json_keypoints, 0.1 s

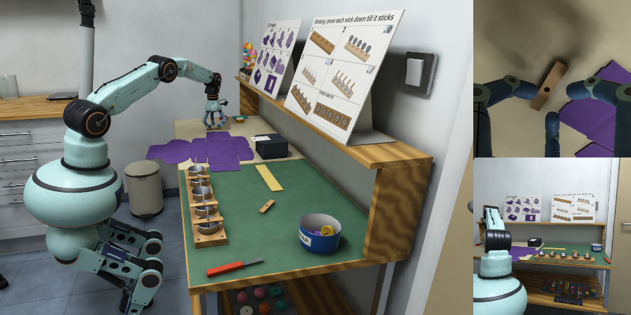R 475 458 21, 0 0 -100, 0 -100 0, 38, tips 0 -27 133, 23 13 132, -23 14 132. Base. Camera 255 -1170 503, 19 91 -38, 98 -21 -1
{"arm": {"points": [474.7, 457.1, 141.0, 474.6, 486.6, 21.1, 474.8, 428.8, 20.9], "thumb": [0.0, -26.8, 132.5], "index": [23.3, 13.0, 132.4], "middle": [-23.5, 13.9, 132.2]}, "base": [0.0, 0.0, 0.000]}

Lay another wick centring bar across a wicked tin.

{"arm": {"points": [475.3, 459.7, 140.0, 475.0, 488.7, 20.0, 475.8, 430.8, 20.0], "thumb": [0.0, -26.5, 131.8], "index": [23.6, 13.0, 132.6], "middle": [-23.4, 14.1, 132.6]}, "base": [0.0, -0.1, 0.000]}
